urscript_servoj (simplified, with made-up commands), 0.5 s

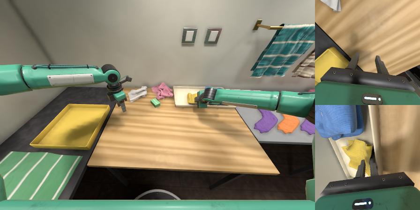R joints 94 48 -114 97 -129 49 161, 727 -295 808, 61 -2 -79, -79 3 -61, 14. L joints 108 43 -112 105 100 -77 10, 577 210 904, 1 0 -100, -75 -66 -1, 50. Torso joints 538. Base. Head 0 43. Camera 139 0 1334, 73 0 -69, 0 -100 0
right: servoj([1.6412, 0.8380, -1.9945, 1.6905, -2.2444, 0.8533, 2.8181])
right: rq_move(222)
left: servoj([1.8914, 0.7500, -1.9512, 1.8295, 1.7478, -1.3516, 0.1698])
left: rq_move(140)
set_torso([0.538])
set_base([0.000, 0.000, 0.0000])
set_head([0.0013, 0.7518])

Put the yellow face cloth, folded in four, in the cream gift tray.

right: servoj([1.6144, 0.8732, -1.9261, 1.7370, -2.2529, 0.9067, 2.7966])
left: servoj([1.8832, 0.7519, -1.9425, 1.8295, 1.7423, -1.3561, 0.1710])
set_torso([0.539])
set_base([0.000, 0.000, 0.0001])
